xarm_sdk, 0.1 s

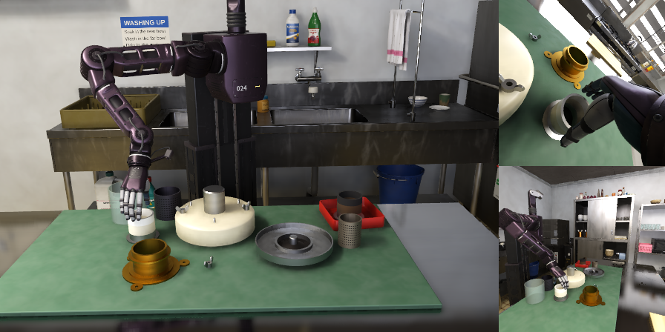R 302 -459 94, 0 0 -100, 82 -58 0, 81, tips 13 -10 103, 18 88 104, 3 89 105, -11 89 102, -24 87 86. Base. Camera 1441 -785 601, -82 48 -32, 51 86 -2
arm.set_servo_cartesian([302.3, -458.5, 94.0, -179.9, -0.1, 54.7])
arm.set_gripper_position(850)
arm.move_thumb(12.5, -9.7, 103.5)
arm.move_index(17.7, 88.2, 104.5)
arm.move_middle(3.3, 89.0, 105.1)
arm.move_ring(-10.9, 89.0, 102.3)
arm.move_little(-24.0, 87.3, 86.0)
base.move(0.0, 0.0, 0.0)

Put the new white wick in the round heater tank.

arm.set_servo_cartesian([304.3, -458.8, 71.5, -180.0, 0.0, 54.6])
arm.move_thumb(12.7, -10.0, 103.5)
arm.move_index(17.6, 88.4, 105.0)
arm.move_middle(3.3, 88.9, 105.9)
arm.move_ring(-11.0, 88.8, 102.4)
base.move(0.1, -0.1, 0.0)
